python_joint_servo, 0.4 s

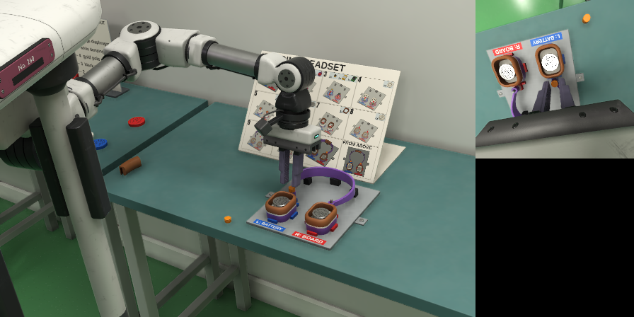R joints 7 98 95 101 72 85 -87, 479 -416 804, -18 7 -98, 32 95 1, 18. Torso joints 528. Base. Camera -683 -715 1546, 82 29 -49, 27 -96 -10
arm.servo_j([0.122, 1.718, 1.655, 1.757, 1.249, 1.476, -1.516])
arm.gripper.move(0.018)
torso.move(0.528)
base.move(0.000, 0.000, 0.000)

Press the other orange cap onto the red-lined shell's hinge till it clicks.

arm.servo_j([-0.033, 1.804, 1.605, 2.105, 1.290, 1.413, -1.698])
arm.gripper.move(0.027)
